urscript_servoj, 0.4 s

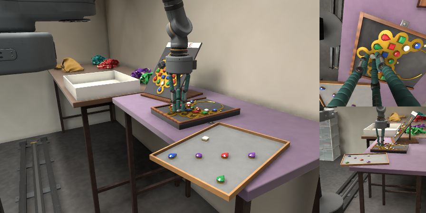R joints 5 -20 62 97 -6 26 39, 586 86 44, -2 0 -100, 51 86 -1, 23. Torso joints 841. Camera 98 -652 325, 46 84 -30, 87 -49 -3
servoj([0.0856, -0.3472, 1.0770, 1.6894, -0.1097, 0.4556, 0.6740])
rq_move(209)
set_torso([0.841])

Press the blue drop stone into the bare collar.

servoj([0.1552, -0.3672, 0.9760, 1.8781, -0.0840, 0.3544, 0.6506])
rq_move(199)
